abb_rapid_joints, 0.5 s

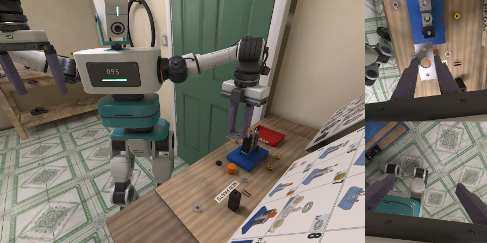R joints 132 44 -87 114 -48 105 -103, 304 -165 1158, 0 0 -100, 0 -100 0, 128. L joints 42 107 -32 119 107 -94 -26, 295 462 1005, -1 0 -100, 71 70 0, 34. Torso joints 342. Camera 784 307 1309, -88 -6 -48, -5 100 -2
T_ROB_R: MoveAbsJ [132.0,43.9,-87.1,114.3,-47.9,104.8,-102.9], vmax, fine, tool0;
T_ROB_R: g_MoveTo 128.0;
T_ROB_L: MoveAbsJ [42.3,107.1,-32.0,119.0,106.5,-94.2,-26.5], vmax, fine, tool0;
T_ROB_L: g_MoveTo 34.3;
Set_torso [342.3];

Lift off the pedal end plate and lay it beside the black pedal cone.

T_ROB_R: MoveAbsJ [131.9,44.0,-87.1,114.3,-47.9,104.8,-102.9], vmax, fine, tool0;
T_ROB_L: MoveAbsJ [34.7,83.2,-28.1,122.2,88.9,-98.7,-9.9], vmax, fine, tool0;
T_ROB_L: g_MoveTo 24.3;
